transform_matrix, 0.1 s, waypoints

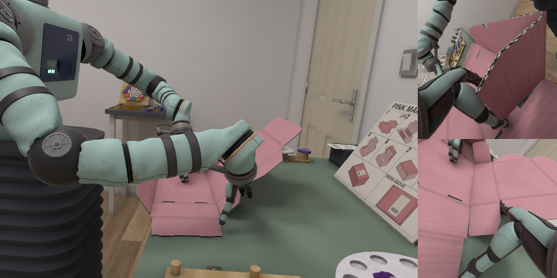R 551 -169 815, -6 1 -100, 40 92 -1, 81, tips 15 -26 95, 21 117 84, 3 127 88. L 421 64 814, 26 0 -97, -2 100 0, 71, tips 13 3 104, 14 -82 105, 3 -79 105. Base. Camera 480 -811 1117, 1 98 -21, 100 1 8
right matrix: -0.916 0.396 -0.061 0.551 0.396 0.918 0.012 -0.169 0.061 -0.013 -0.998 0.815; gripper: 0.081; thumb: 0.015 -0.026 0.095; index: 0.021 0.117 0.084; middle: 0.003 0.127 0.088
left matrix: -0.966 -0.019 0.256 0.421 -0.020 1.000 0.001 0.064 -0.256 -0.004 -0.967 0.814; gripper: 0.071; thumb: 0.013 0.003 0.104; index: 0.014 -0.082 0.105; middle: 0.003 -0.079 0.105
base: 0.000 0.000 0.000

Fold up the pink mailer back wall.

right matrix: -0.893 0.447 -0.057 0.542 0.447 0.895 0.015 -0.166 0.057 -0.012 -0.998 0.820; thumb: 0.015 -0.026 0.096; index: 0.022 0.118 0.085; middle: 0.003 0.126 0.088
left matrix: -0.966 -0.022 0.257 0.421 -0.022 1.000 0.003 0.065 -0.257 -0.003 -0.966 0.804; gripper: 0.055; thumb: 0.013 0.000 0.105; index: 0.017 -0.079 0.106
base: 0.000 0.000 0.001
